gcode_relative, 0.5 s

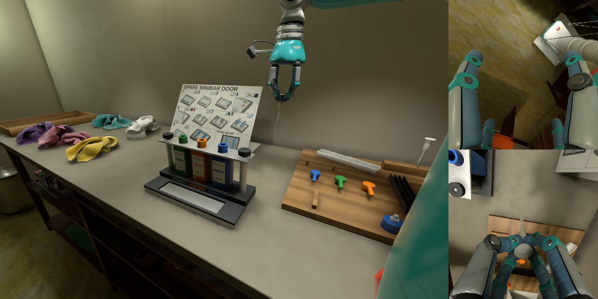R 370 -521 1057, 0 0 -100, -34 -94 0, 9, tips 0 -11 122, 10 0 123, 0 12 123, -12 0 123. L 346 300 1221, 0 0 -100, 0 -100 0, 126, tips 0 73 123, 73 0 123, 0 -73 123, -73 0 123. Base. Head -46 23. Camera 141 -67 1112, 64 -66 -39, -72 -70 0

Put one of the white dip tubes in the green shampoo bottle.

T1 G91 G1 X86.0 Y98.6 Z22.1 A0.3 B-0.2 C-1.0 S0.0
T2 G91 G1 X0.3 Y0.0 Z-0.1
